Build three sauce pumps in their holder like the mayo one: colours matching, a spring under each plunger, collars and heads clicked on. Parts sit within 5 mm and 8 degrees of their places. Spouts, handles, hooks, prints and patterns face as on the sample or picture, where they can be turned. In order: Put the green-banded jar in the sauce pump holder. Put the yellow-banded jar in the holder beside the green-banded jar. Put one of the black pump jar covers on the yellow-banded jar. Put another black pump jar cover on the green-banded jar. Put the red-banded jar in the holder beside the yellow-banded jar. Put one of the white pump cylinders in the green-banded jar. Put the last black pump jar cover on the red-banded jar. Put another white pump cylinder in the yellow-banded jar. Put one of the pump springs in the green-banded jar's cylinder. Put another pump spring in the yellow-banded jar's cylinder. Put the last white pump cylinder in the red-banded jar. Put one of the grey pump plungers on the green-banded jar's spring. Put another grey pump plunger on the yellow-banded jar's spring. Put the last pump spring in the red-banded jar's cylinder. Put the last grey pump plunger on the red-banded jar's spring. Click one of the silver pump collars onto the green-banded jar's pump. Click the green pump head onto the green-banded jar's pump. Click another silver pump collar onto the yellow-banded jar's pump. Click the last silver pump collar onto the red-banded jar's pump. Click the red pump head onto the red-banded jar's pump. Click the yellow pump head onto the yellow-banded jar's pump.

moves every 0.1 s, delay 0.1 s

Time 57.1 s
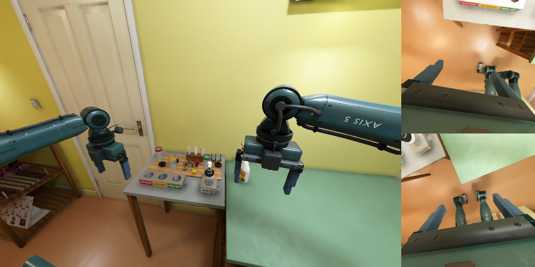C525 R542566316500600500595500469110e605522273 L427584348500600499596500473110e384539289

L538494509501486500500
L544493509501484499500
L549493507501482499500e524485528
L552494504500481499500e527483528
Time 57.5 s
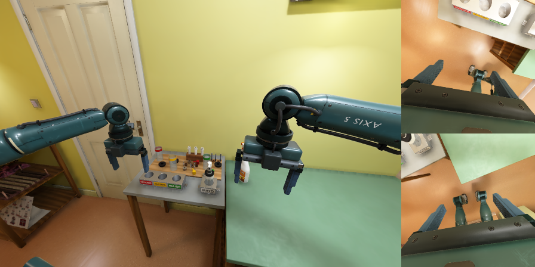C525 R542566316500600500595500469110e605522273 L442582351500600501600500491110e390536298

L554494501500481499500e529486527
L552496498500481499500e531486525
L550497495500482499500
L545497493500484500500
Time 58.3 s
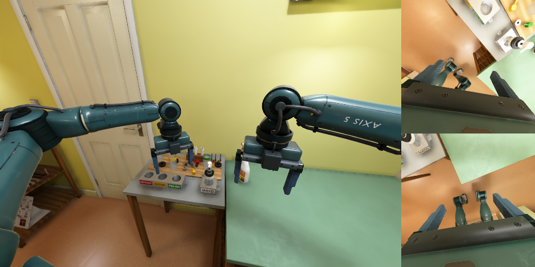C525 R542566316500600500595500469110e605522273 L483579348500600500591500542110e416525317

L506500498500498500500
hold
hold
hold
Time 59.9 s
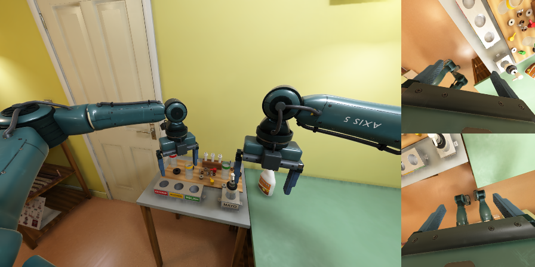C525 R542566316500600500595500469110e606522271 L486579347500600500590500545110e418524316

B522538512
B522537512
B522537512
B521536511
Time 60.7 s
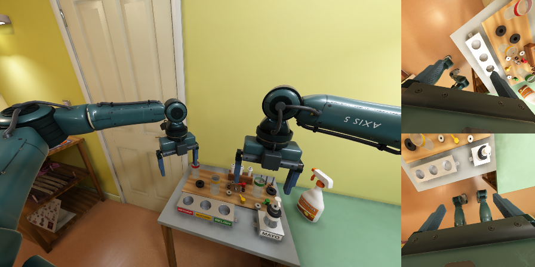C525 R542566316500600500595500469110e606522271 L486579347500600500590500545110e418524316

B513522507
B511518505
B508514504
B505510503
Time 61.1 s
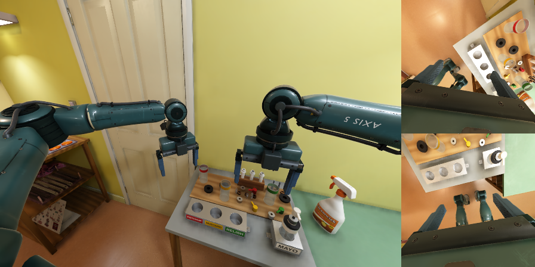C525 R542566316500600500595500469110e605522272 L486579347500600500590500545110e417524317

B503505502
B505502501
B515502500
B530505499
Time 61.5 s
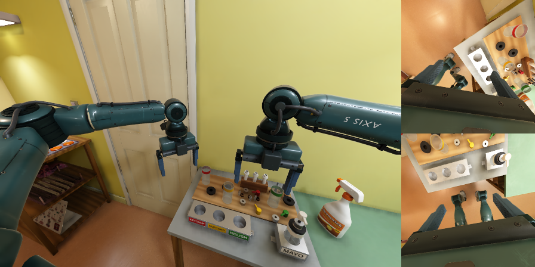C525 R542566316500600500595500469110e605522273 L486579347500600500590500545110e417524317

B544508499
B552510500
B554510500
B550509499
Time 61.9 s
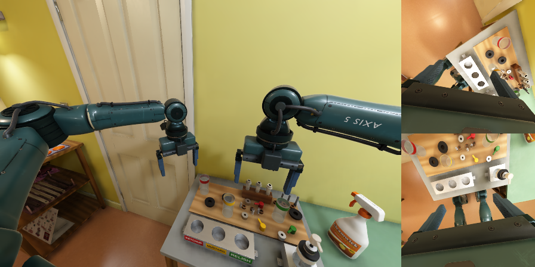C525 R542566316500600500595500469110e605522273 L486579347500600500590500545110e417524317

B540507499
B526505500
B511502500
hold
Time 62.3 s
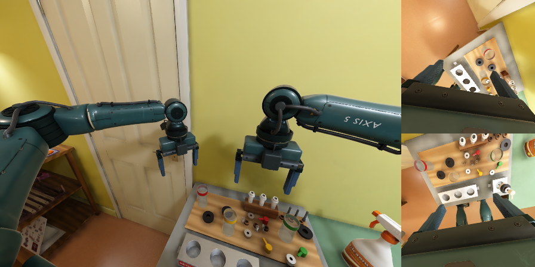C525 R542567316500600500595500469110e605522272 L485579347500600500590500545110e417524316

hold
hold
hold
hold
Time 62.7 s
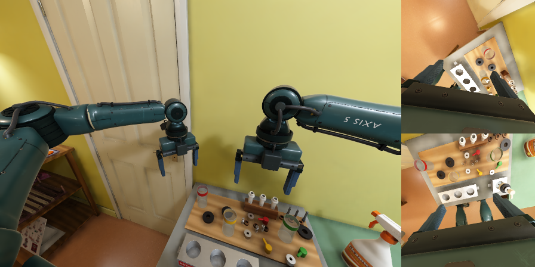C525 R542566316500600500595500469110e605522273 L486579347500600500590500545110e417524317

hold
R510504502
R520511505500502500460
R530524507500514500460
R536536508500526500460
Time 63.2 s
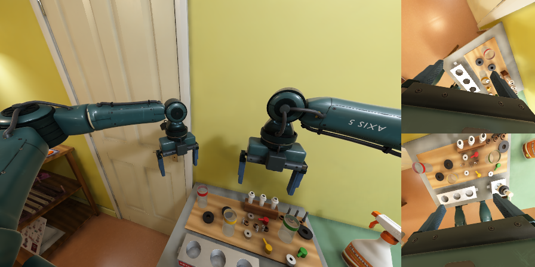C525 R548570317500600500594500465105e609525271 L486579347500600500590500545110e417524317

R539543509500528500466
R541546509500525500500
R541546509500524500500
R541547509500526500500
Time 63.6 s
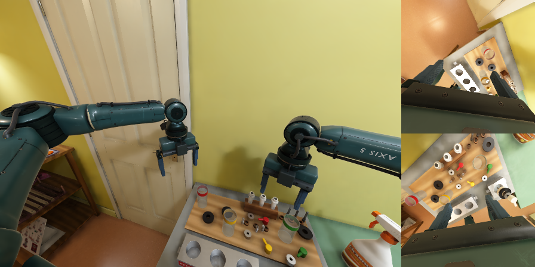C525 R566589321500600500573500432069e618535264 L486579347500600500590500545110e417524317

R538547509500525500500e511518489
R535546508500522499500
R526538506500512499500
R517531503500504500500
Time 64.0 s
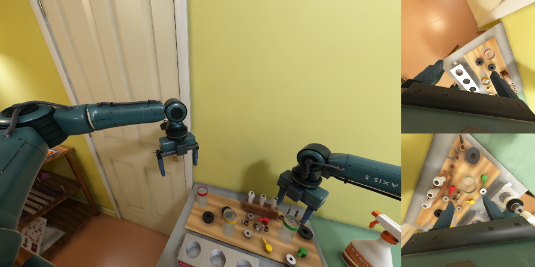C525 R581609324500600500546500411066e621543261 L486579347500600500590500545110e417524317

R507517502
R502505501
hold
hold
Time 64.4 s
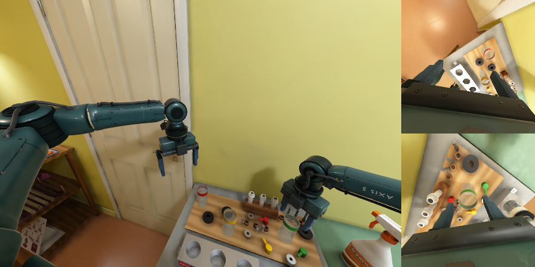C525 R584615325500600500545500410066e622545261 L486579347500600500590500545110e417524317

hold
hold
R500499499
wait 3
R499510500
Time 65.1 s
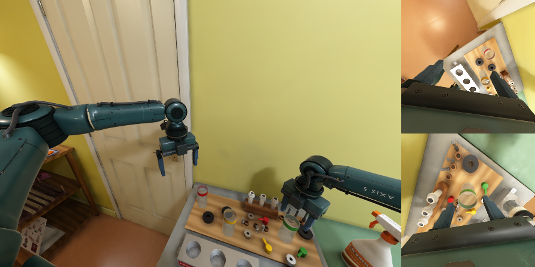C525 R584614325500600500545500411066e622545260 L486579347500600500590500545110e417524317

R499520500
R500524500
R500521500500500500478
R500512500
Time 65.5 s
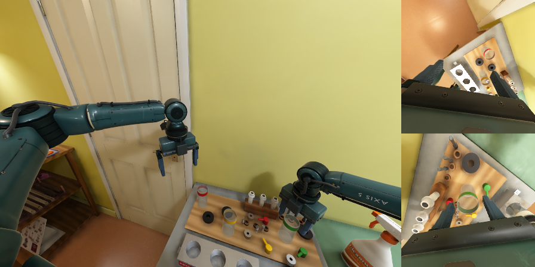C525 R584622325500600500545500410066e621549261 L486579347500600500590500545110e417524317

hold
hold
hold
hold
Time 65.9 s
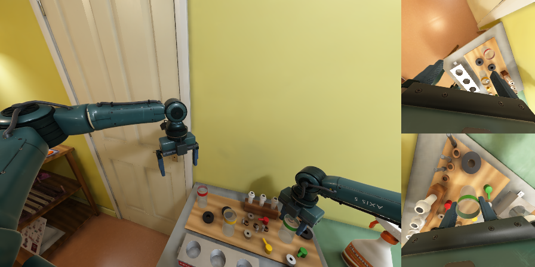C525 R584624325500600500545500411048e621550261 L486579347500600500590500545110e417524317

R499497499500500500495
R494486497
R485474493
R469472483
R454478474
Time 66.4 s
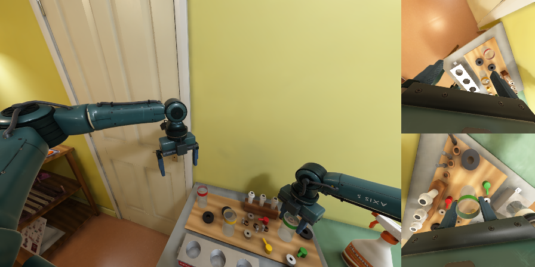C525 R580617323500600500545500410047e621546261 L486579347500600500590500545110e417524317

R446485470
R443491469500500500500e487494516
R443496469e482496520
R445498470e478498522
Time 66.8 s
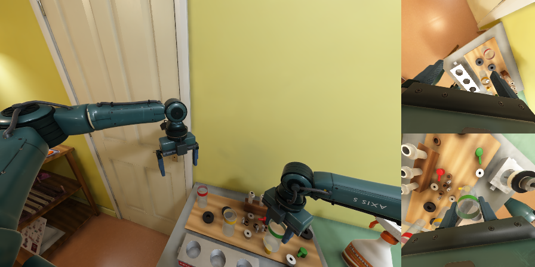C525 R559612311500600500545500411047e618544265 L486579347500600500590500545110e417524317

R455500475
R467503481
R482504490
R494504497
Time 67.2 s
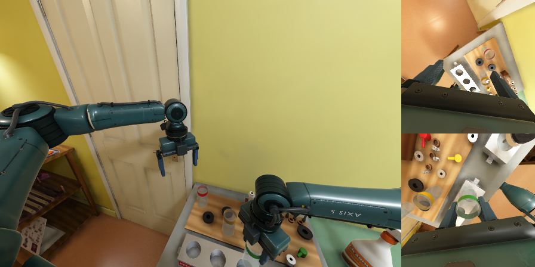C525 R539612300500600500545500411047e609544274 L486579347500600500590500545110e417524317

hold
hold
hold
R498504499
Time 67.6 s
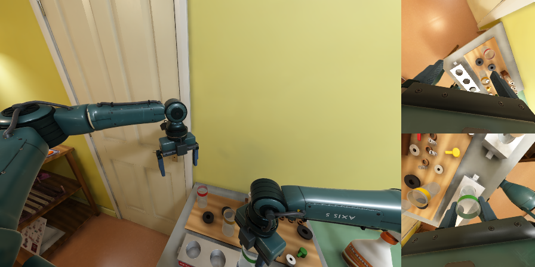C525 R538613299500600500545500411047e608545274 L486579347500600500590500545110e417524317

R496508497
R496509497
R498510499
R500516500
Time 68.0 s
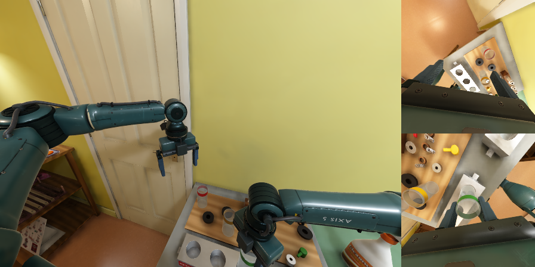C525 R537615299500600500545500410047e608547275 L486579347500600500590500545110e417524317

R500521500
R500519500
R500513500
R500506500
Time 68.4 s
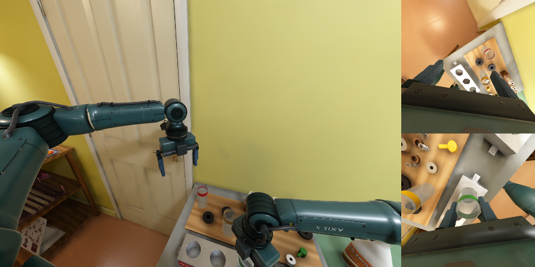C525 R536624299500600500545500411047e607552275 L486579347500600500590500545110e417524317

hold
hold
hold
R501500500500500500514
hold
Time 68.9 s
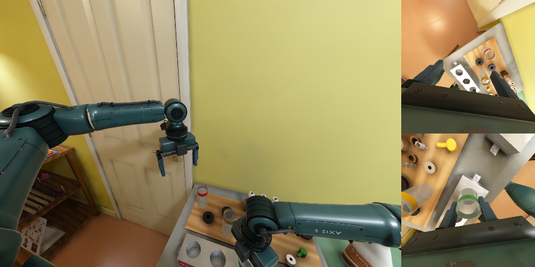C525 R536625299500600500545500411047e607552275 L486579347500600500590500545110e417524317

R500500500
hold
R500493500
R500481501
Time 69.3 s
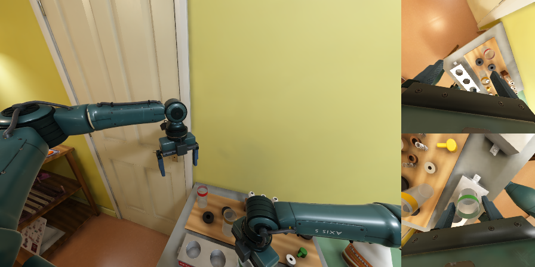C525 R537625299500600500545500411061e607552275 L486579347500600500590500545110e417524317

R499467505
R497456512
R495463525500500500504
R493483541
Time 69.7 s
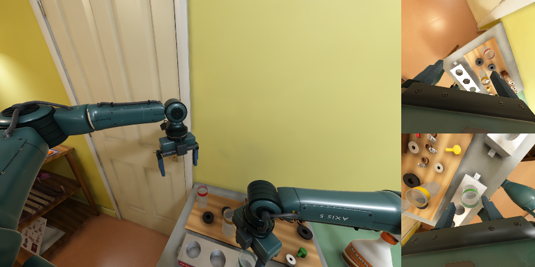C525 R536612301500600500545500411061e607545275 L486579347500600500590500545110e417524317

R492502550
R491512554
R492516547
R494516534
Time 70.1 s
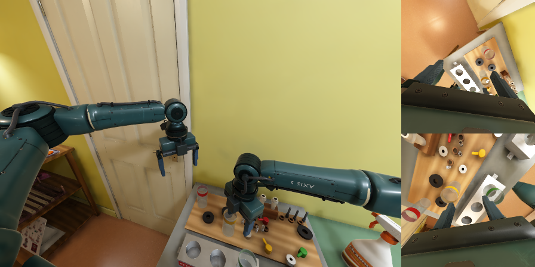C525 R532610324500600499544500410065e594546283 L486579347500600500590500545110e417524317

R497512520
R499507508
hold
hold
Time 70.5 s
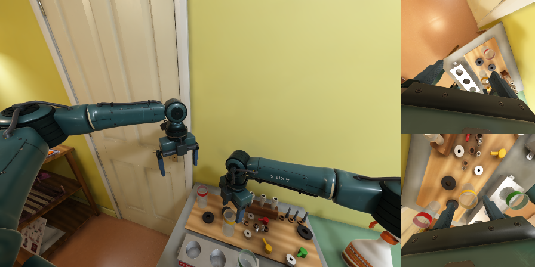C525 R531614331500600500545500410065e591548285 L486579347500600500590500545110e417524317

hold
R499507500 L488499499500501500500
R498514500 L474500499500504500500
R498517499 L462508499500517500500
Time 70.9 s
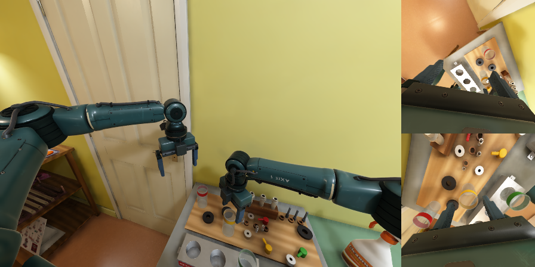C525 R531617331500600500545500410065e590550285 L482579347500600500590500543110e412526315

R500517499 L455517498500530500500
R500516500 L448523498500536500500
R500513500500500500478 L446525498500535501500
R500507500 L450526498500533501500
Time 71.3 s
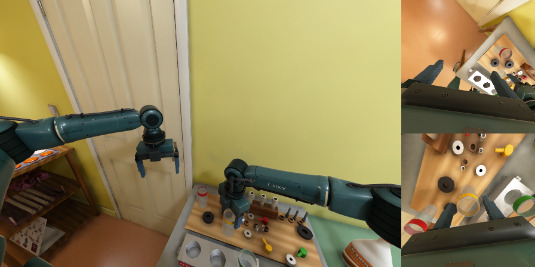C525 R531623331500600500545500410065e589553285 L462586346501600500600499501110e396534305

L457526498500529501500
R500500500 L466526498500517501500
L477524499500506500500
L488515500500501500500
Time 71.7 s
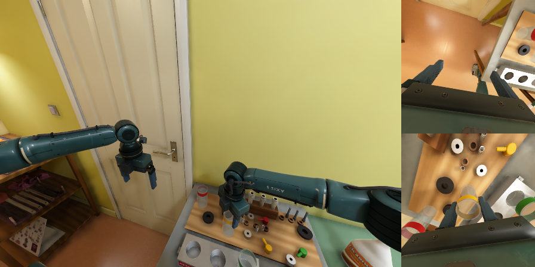C525 R531625331500600500545500410047e589553285 L446596345500600500595500469110e389539297

R500498500 L496505500
R500487499
R498474496
R491465483e506478499
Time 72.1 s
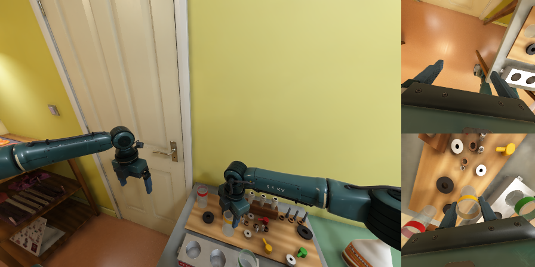C525 R531623331500600500545500410047e590552285 L443600345500600500595500468110e387540295

R484465469e504476500
R479478458e502486500 Le500496499
R477494453
R481503460
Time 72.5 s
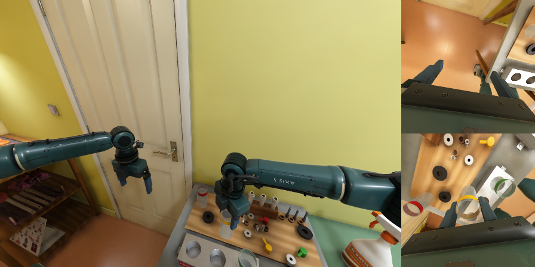C525 R524609319500600501545501410047e592544285 L443600345500600500595500468110e387539295

R486507471
R492507486
R497505496
hold
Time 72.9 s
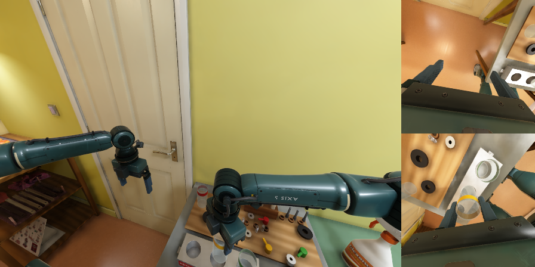C525 R518611306500600500545500410047e591545285 L443600345500600500595500468110e387539295

hold
R500500500
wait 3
R498505499
R496509497
